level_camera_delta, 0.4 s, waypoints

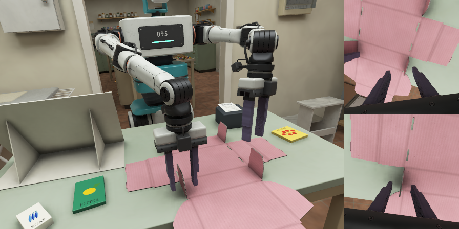R 5 389 452, 2 100 -5, 97 0 24, 52. L 220 298 538, -8 99 -15, 77 15 62, 60. Base. Camera 1230, -3 38 93, 100 7 0

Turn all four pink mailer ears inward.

R500499499500500500457 L500500500 B500500500
